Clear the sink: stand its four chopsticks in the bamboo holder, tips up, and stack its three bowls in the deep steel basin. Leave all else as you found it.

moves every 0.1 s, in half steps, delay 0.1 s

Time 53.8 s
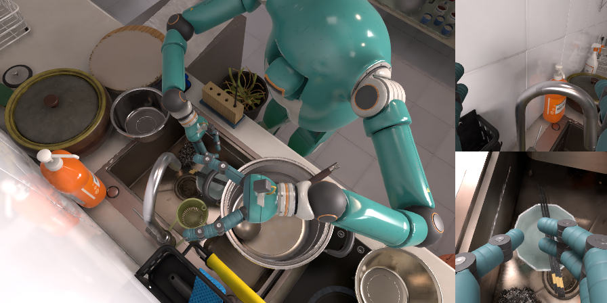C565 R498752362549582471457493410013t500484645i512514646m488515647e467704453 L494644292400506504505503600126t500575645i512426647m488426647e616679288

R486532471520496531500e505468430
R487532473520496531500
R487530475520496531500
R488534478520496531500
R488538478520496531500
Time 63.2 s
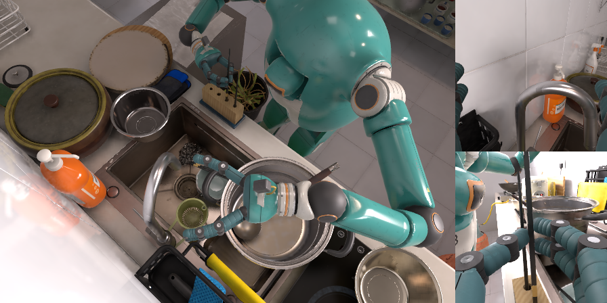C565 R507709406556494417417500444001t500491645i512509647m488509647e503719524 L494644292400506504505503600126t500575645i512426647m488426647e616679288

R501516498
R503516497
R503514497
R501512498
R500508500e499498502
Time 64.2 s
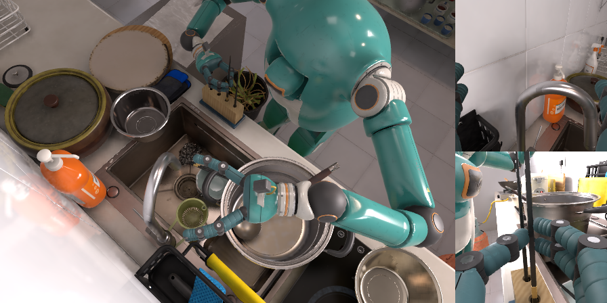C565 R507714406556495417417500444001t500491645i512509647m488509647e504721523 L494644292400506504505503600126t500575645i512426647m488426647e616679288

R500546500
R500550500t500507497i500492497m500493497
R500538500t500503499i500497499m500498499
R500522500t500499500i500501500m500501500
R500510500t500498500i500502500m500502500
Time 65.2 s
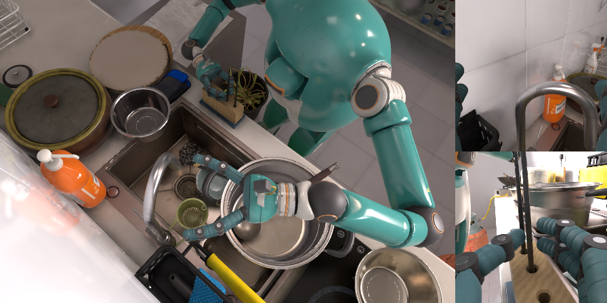C565 R507725406556495417417500444012t500485646i512514647m488514647e508725521 L494644292400506504505503600126t500575645i512426647m488426647e616679288

hold
hold
R496500505
R490500512
R477498514503496505500
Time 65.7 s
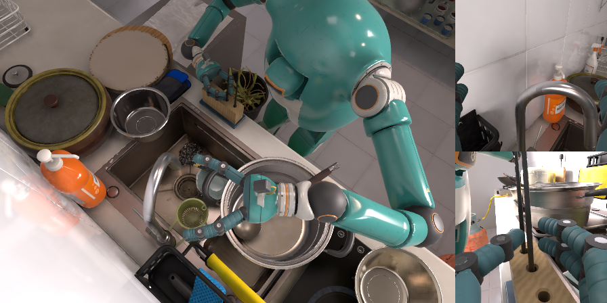C565 R506725407556495417417500444013t500485646i512515647m488515647e508725522 L494644292400506504505503600126t500575645i512426647m488426647e616679288

R468496509507490511500
R467498486514482515500
R474502461518478518500
R481506446518478522500
R484510443518480522500
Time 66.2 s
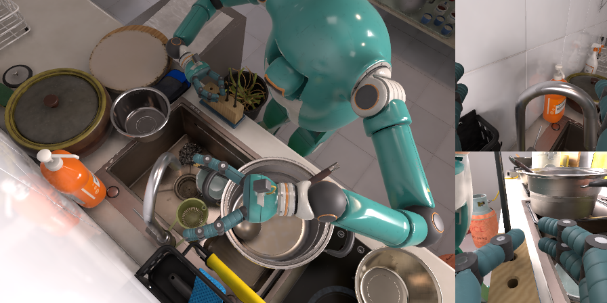C565 R499725402568513428427496431013t500485646i512515647m488515647e491720512 L494644292400506504505503600126t500575645i512426647m488426647e616679288

R487514441520482523500
R488518442520482525500
R490522443520484525500
R494528444521486525500
R497534447521488527500
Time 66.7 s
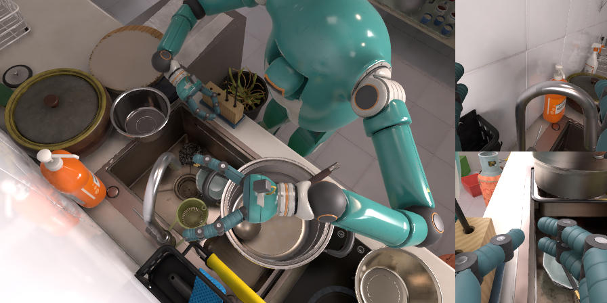C565 R497731387572540444441496420013t500485646i512515647m488515647e475714491 L494644292400506504505503600126t500575645i512426647m488426647e616679288

R497536447521488527500e463472424
R499540449521490527500
R500540452520492529500
R501540454520492529500
R499538456520492529500
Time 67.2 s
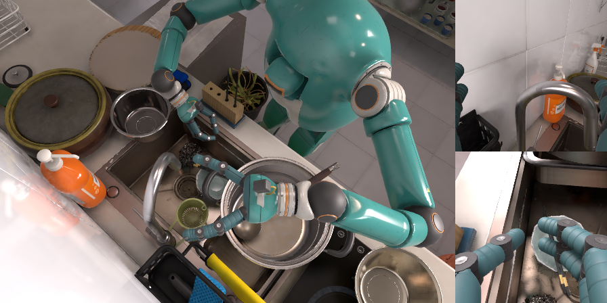C565 R496742374563567461450498414013t500485646i512515647m488515647e467708471 L494644292400506504505503600126t500575645i512426647m488426647e616679288

R498538458520492529500
R500538460521492527500
R501536463521492527500
R500534465522492530500
R501532469520492531500
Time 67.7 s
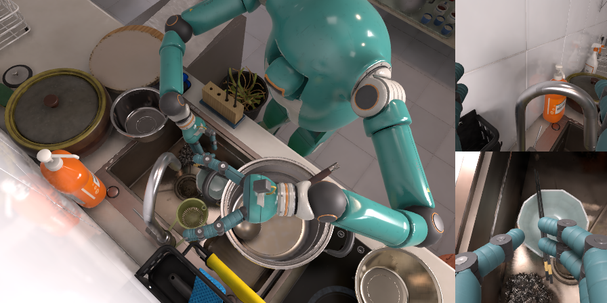C565 R496753364545587481457503410013t500485646i512515647m488515647e467702450 L494644292400506504505503600126t500575645i512426647m488426647e616679288

R502534473520492529500
R502536480520494529500
R504536480518494531500
R505542483518494531500
R507546485518494529500
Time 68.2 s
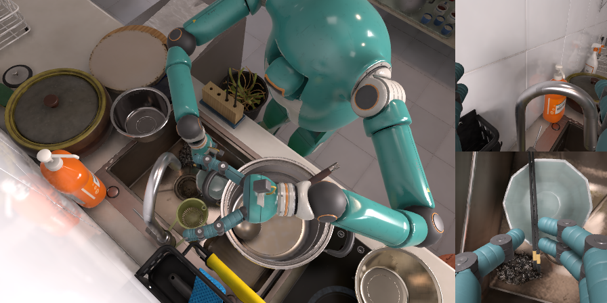C565 R496763358520598500461508408013t500485646i512515647m488515647e472698432 L494644292400506504505503600126t500575645i512426647m488426647e616679288

R505546491514496523500
R506542495508496515500
R504530499504498507500
R504516499
R500506500
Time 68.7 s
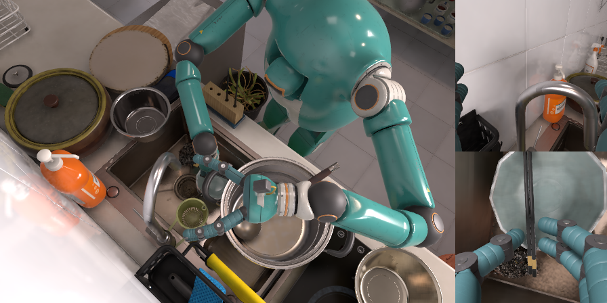C565 R496772357507599508462510408013t500485646i512515647m488515647e478700424 L494644292400506504505503600126t500575645i512426647m488426647e616679288

hold
hold
hold
R505512506505502497500i500499500m500499500
R507524511510502495500
R509532513512502495500
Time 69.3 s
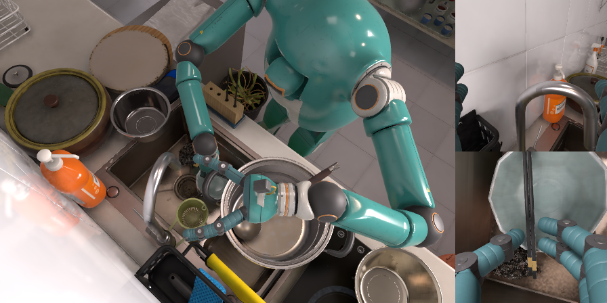C565 R497774358509599511461513409013t500485646i512515647m488514647e479702424 L494644292400506504505503600126t500575645i512426647m488426647e616679288

R509534513512500495500
R506528508
R503516503502500499500e506500494
R502508507504502499500e501498496
R506506514507500498500i500501500m500503501
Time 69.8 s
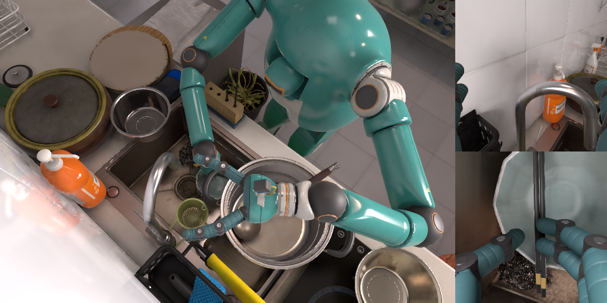C565 R498780360511598517462520410010t500485646i512513647m488512646e482703422 L494644292400506504505503600126t500575645i512426647m488426647e616678288

R508506521510500495500
R508502523512500495500i500502500m500504501
R505492512i500502500m500504501
R500484500500500500500i500501500m500502501
R493486483491500503500m500499500
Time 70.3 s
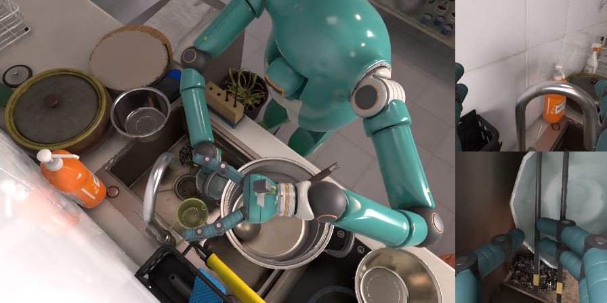C565 R500779364514596524462528412013t500485646i512514646m488515647e481704422 L494644292400506504505503600126t500575645i512426647m488426647e616679288

R488494471486500506500m500499500
R488502471486500506500
R491510476488500505500
R494520486493500504500
R497524495
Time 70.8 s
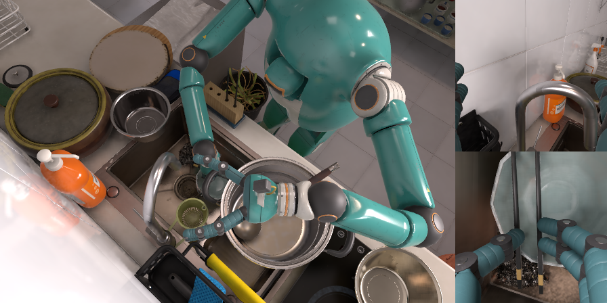C565 R497780358510599514461516409013t500485646i512514646m488515647e482704422 L494644292400506504505503600126t500575645i512426647m488426647e616679288

R500520500
R502514501
hold
hold
Rt500505500i500496500m500495500
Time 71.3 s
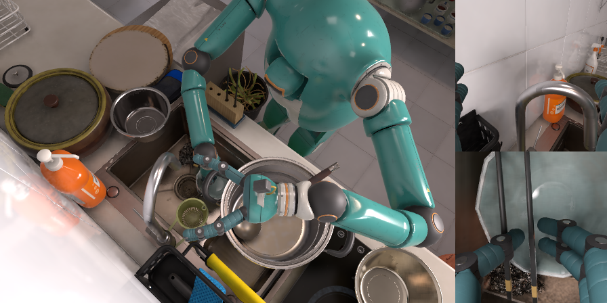C565 R497784358509599513461516409013t500485646i512514646m488515647e483705421 L494644292400506504505503600126t500575645i512426647m488426647e616679288

Ri500495500m500494500
Rt500505500m500494500
Rt500506500i500495500m500494500
Rt500501500i500495500m500499499
Rt500503499i500499500m500497499
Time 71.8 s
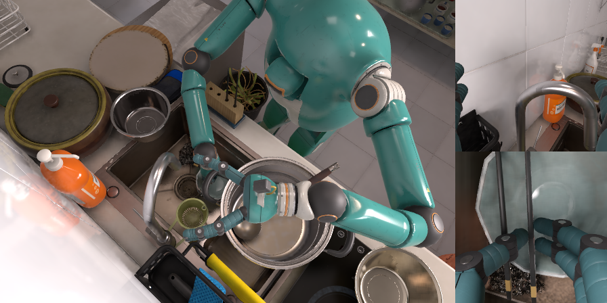C565 R497783358509599513461516409003t500490646i512510647m488510648e483705422 L494644292400506504505503600126t500575645i512426647m488426647e616679288

Rt500507497i500496498m500494497
Rt500511494i500494496m500491496
Rt500512494i500492496m500490496
R500494500i500491496m500490496
R500486500
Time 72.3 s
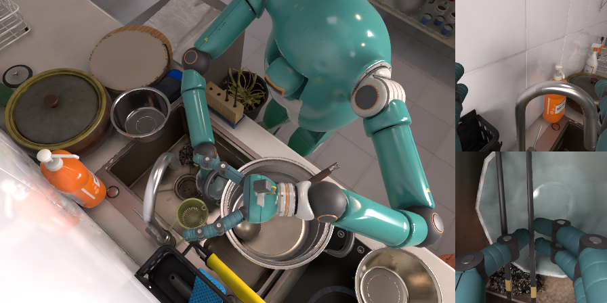C565 R497783358509599513461516409001t500491645i512510646m488509647e483705422 L494644292400506504505503600126t500575645i512426647m488426647e616679288

R498480499
R500482500
R500488500
hold
hold
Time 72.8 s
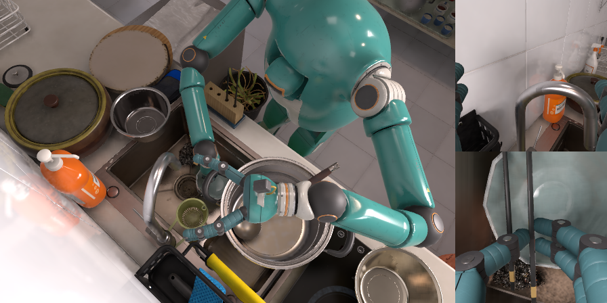C565 R497780358509599513461516409001t500491645i512510646m488509647e481703422 L494644292400506504505503600126t500575645i512426647m488426647e616679288

hold
R496492501497502497500
R491480503494504494500
R484460512485506487500
R478442516479508479500e447484570
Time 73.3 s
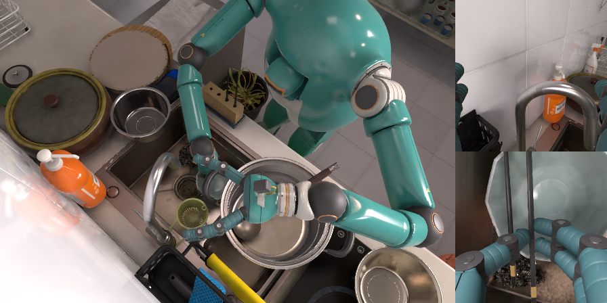C565 R496775359514599507459512409001t500491645i512510646m488509647e477703427 L494644292400506504505503600126t500575645i512426647m488426647e616679288

R475430521474510475500
R478428525474512475500
R480430530474512475500
R482432530474512475500
R484434533475512473500
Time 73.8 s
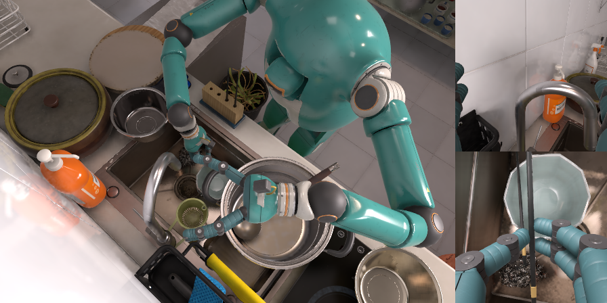C565 R490754366537590478450499413001t500491645i512510646m488509647e466700451 L494644292400506505505503600126t500575645i512426647m488426647e616679288

R485434535475512473500
R486436538475512473500
R490438541475512473500
R491440543475512473500
R493438544473512473500
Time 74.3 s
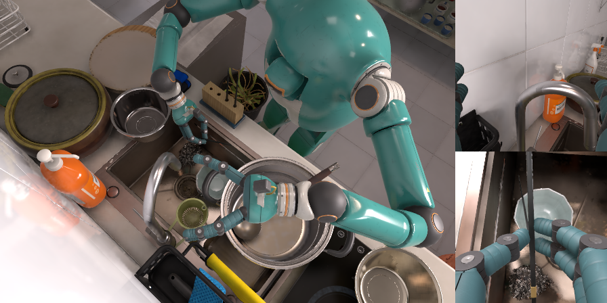C565 R488739375551574456441493420001t500491645i512510646m488509647e465702475 L494644292400506505505503600126t500575645i512426647m488426647e616679288

R494438546472512475500e517504587
R497438549474510475500e522502584
R501440552475510473500e527506582
R506442554473510473500
R514444557473510473500
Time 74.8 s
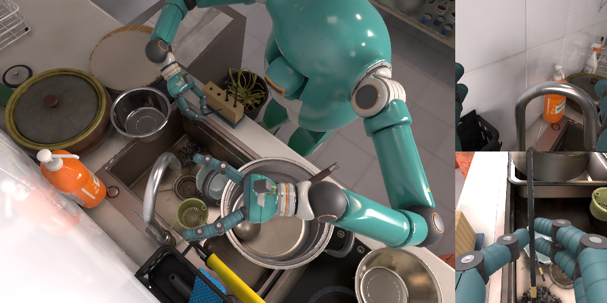C565 R488721388560546435431489429001t500491645i512510646m488509647e471704498 L494644292400506505505503600126t500575645i512426647m488426647e616679288

R520444558475510473500
R525446560475510473500
R529448561473510471500
R535454563473512471500
R538462560475512473500
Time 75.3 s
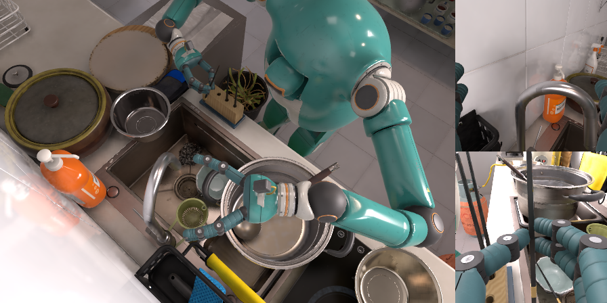C565 R494706404560514421421491439001t500491645i512510646m488509647e487709519 L494644292400506505505503600126t500575645i512426647m488426647e616679288

R535480550480508477500
R526498539484506483500
R514508521491504489500t500510496i500490496
R506512506
R502508501498498499500
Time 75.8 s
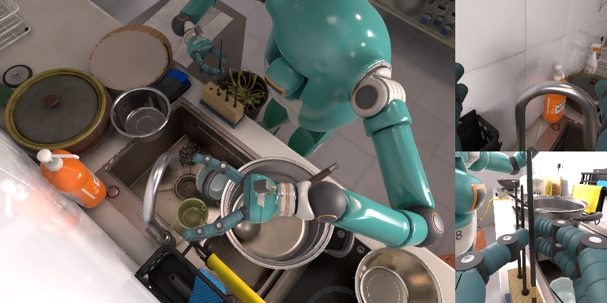C565 R500705412555496417417495445001t500491645i512509646m488509647e502715527 L494644292400506505505503600126t500575645i512426647m488426647e616679288

hold
hold
hold
R498504499502500499500
R498508501503500497500
R498510501502500494500
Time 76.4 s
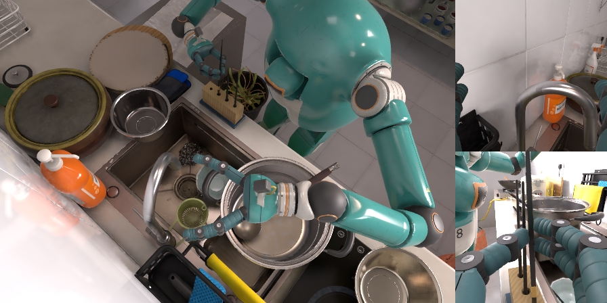C565 R500706412556496417417496444001t500491645i512509646m488509647e502715527 L494644292400506504505503600126t500575645i512426647m488426647e616679288

R498510501502500494500
R500512500
R500514500
R501516496e500502500
R502516494
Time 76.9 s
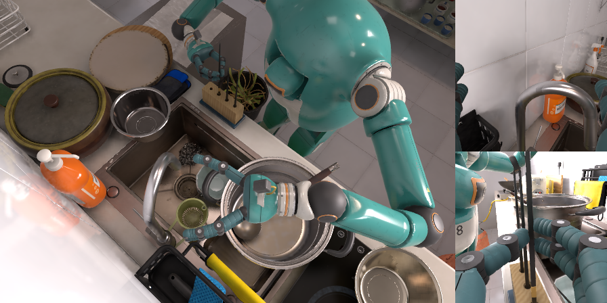C565 R500709412556496417417499444001t500491645i512509646m488509647e503716527 L494644292400506504505503600126t500575645i512426647m488426647e616679288

R501514496
R500512500
hold
hold
hold
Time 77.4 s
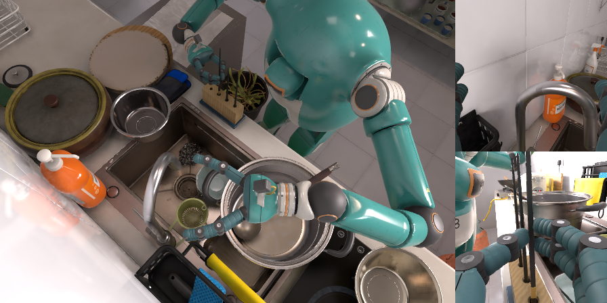C565 R500712412556496417417499444001t500491646i512509646m488509647e503717526 L494644292400506504505503600126t500575645i512426647m488426647e616679288

R500520500
R500542500
R500558500
R500560500t500508496i500493497m500493497
R500546500t500503499i500498499m500498499
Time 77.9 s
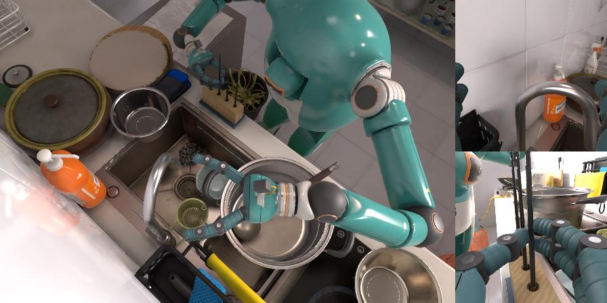C565 R500721412556496417417499444001t500491646i512509646m488509647e507722524 L494644292400506504505503600126t500575645i512426647m488426647e616679288

R500528500t500499500i500501500m500501500
Rt500498500i500502500m500502500
R500504500t500497500i500503500m500503500
Rt500496500i500504500m500504500
hold
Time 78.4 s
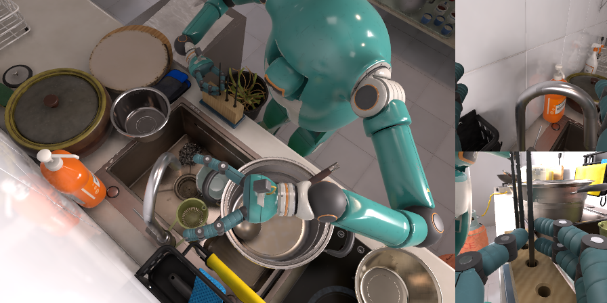C565 R500727412556496417417499444007t500488646i512512646m488511647e508723524 L494644292400506504505503600126t500575645i512426647m488426647e616679288

Rt500497500i500502500m500503500
hold
hold
hold
R496500505
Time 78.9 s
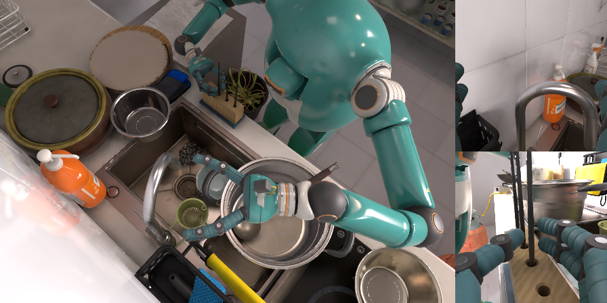C565 R500727412556496417417499444013t500484646i512514647m488515647e508723524 L494644292400506504505503600126t500575645i512426647m488426647e616679288

R489498509
R476492503505494504500
R467486484512488508500
R470486447517482512500
R478490416523478515500
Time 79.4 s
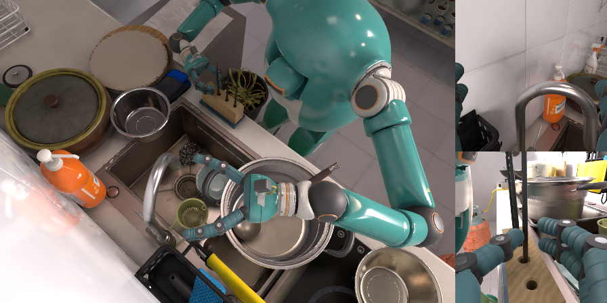C565 R495725411561503421421499439015t500483646i512514647m488515647e497720518 L494644292400506504505503600126t500575645i512426647m488426647e616679288

R486496402526476518500t500502499e393472400
R493502401525478520500e406470392
R494510410525480520500t500502499
R498520418525482520500
R505530428526486523500
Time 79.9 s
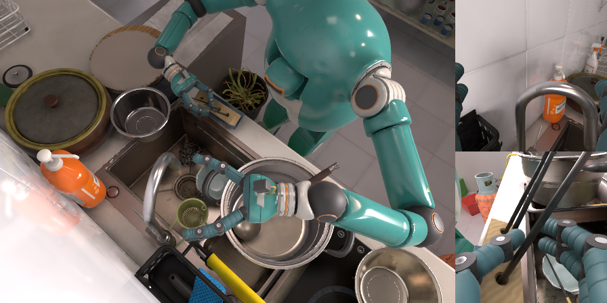C565 R492726387573530439435503424011t500487644i512514647m488515647e474713490 L494644292400506504505503600126t500575645i512426647m488426647e616679288

R511536436528486525500
R510542447528486525500t500496502
R510546455526488525500
R510550461526488525500t500497502
R511548466526488525500t500497502
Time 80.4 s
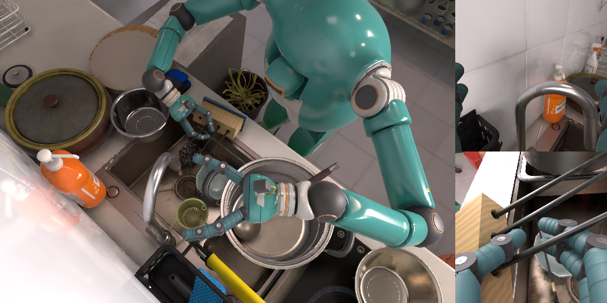C565 R493737372570559459444510418013t500485645i512515647m488515647e466706467 L494644292400506504505503600126t500575645i512426647m488426647e616679288

R508546467526486523500t500498501
R507546471526484525500
R506548473523484526500i500499500
R505548476521484525500t500504499i500499500
R504548480519482527500t500508498
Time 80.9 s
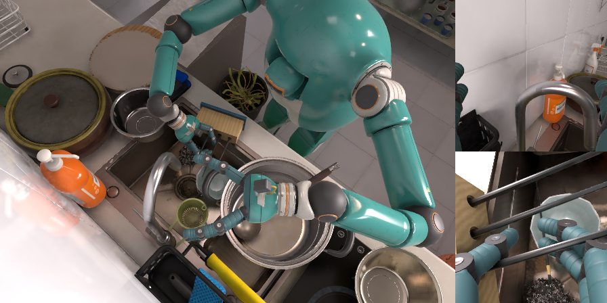C565 R494749365559580486450523416020t500477648i512515647m488515647e467700445 L494644292400506504505503600126t500575645i512426647m488426647e616679288

R501548484518480529500t500509498
R499548489516480528500t500510497
R500548492517480526500t500509497
R508554494520482525500t500507498
R512556495520482525500
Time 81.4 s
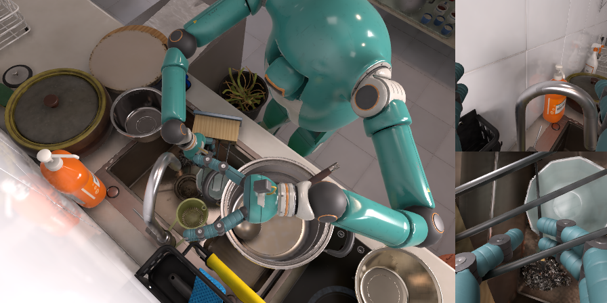C565 R495761362538592513455531416012t500486645i512514647m488515647e474697427 L494644292400506504505503600126t500575645i512426647m488426647e616679288

R516554496515486519500e535504454
R517544499509492513500t500501500e526506468
R514530502505496506500t500498501
R508516502i500501500
Rt500497501
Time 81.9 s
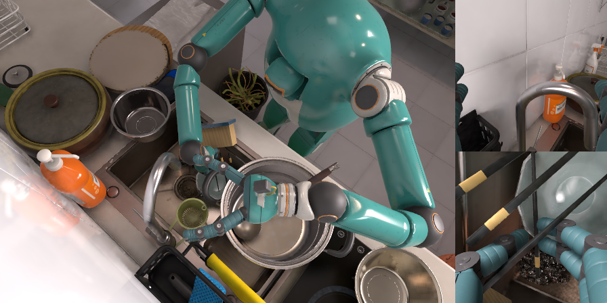C565 R498773363525593526458535416009t500488645i512514647m488515647e481699420 L494644292400506504505503600126t500575645i512426647m488426647e616678288

Rt500497500
hold
Rt500498500
Rt500498500
hold
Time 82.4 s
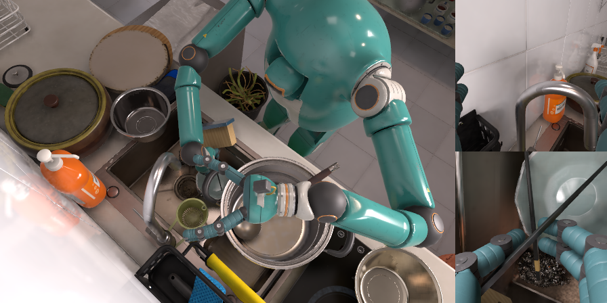C565 R498773362525593526458535416013t500485645i512515647m488515647e481699420 L494644292400506504505503600126t500575645i512426647m488426647e616679288

Rt500498500
hold
hold
hold
R500498500
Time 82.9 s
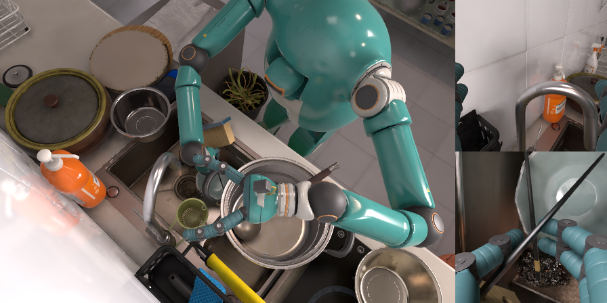C565 R498773362525593526458535416014t500484645i512515647m488515647e481699420 L494644292400506504505503600126t500575645i512426647m488426647e616679288

hold
Rt500500501
hold
hold
hold
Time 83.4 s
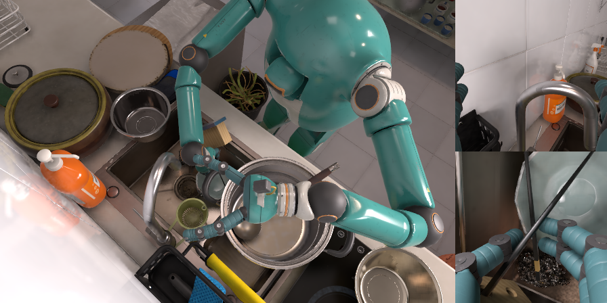C565 R498773362525593526458535416014t500484646i512515647m488515647e481699419 L494644292400506504505503600126t500575645i512426647m488426647e616679288

hold
hold
hold
hold
hold
